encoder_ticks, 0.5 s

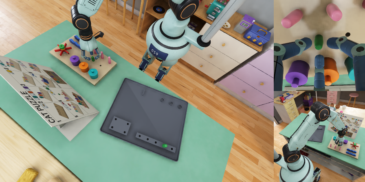R joints 34 37 102 5 35 -90, 395 -288 66, -2 -2 -100, 62 79 -2, 29, tips 0 -23 147, 20 12 147, -19 11 147. Torso joints 274. Base. Camera 697 154 688, -41 -13 -90, -57 81 14
2432,2472,3210,2110,2441,1026,29,0,-23,147,20,12,147,-19,11,147,274,0,0,2048

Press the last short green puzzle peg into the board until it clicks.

2336,2404,3262,2094,2451,1131,15,0,-19,146,15,8,145,-15,8,145,274,0,0,2048
